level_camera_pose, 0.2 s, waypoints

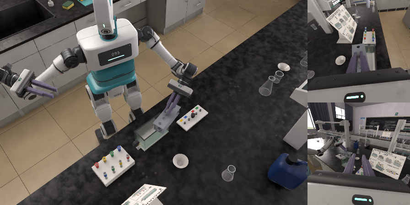R -461 903 760, 96 17 -24, -26 9 -96, 26. L 85 1117 810, -47 58 -67, -82 0 58, 11. Base. Camera 1357, 1 79 62, 100 -1 0
R385726440596517476474509404026 L521779453453558433418500558011 B500500500

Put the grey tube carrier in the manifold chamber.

L509779450445558440427500568000
